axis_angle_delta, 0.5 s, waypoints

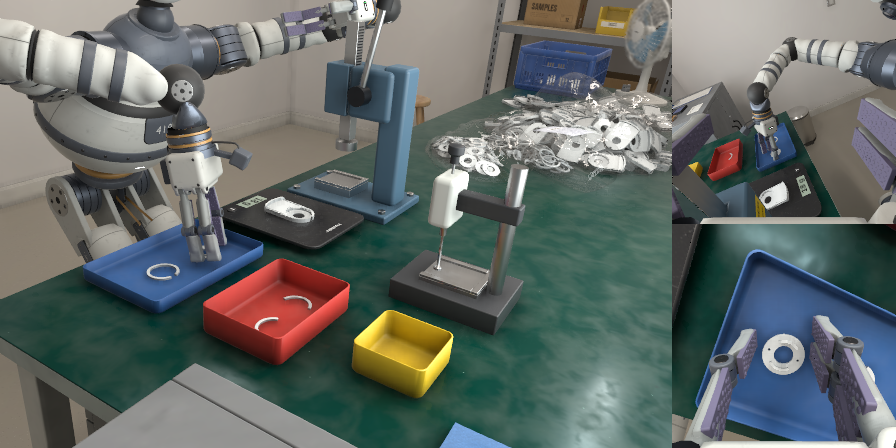R 453 -246 25, 20 4 -98, 40 -92 4, 51. L 367 103 331, -19 -98 -8, -92 20 -32, 120. Camera 1017 -837 424, -46 79 -41, 84 53 7

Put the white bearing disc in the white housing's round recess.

right position: 0.0 0.0 -0.1; rotation: -0.29 -0.96 -0.01 0.2; gripper: 3.9
left position: 0.0 0.0 0.0
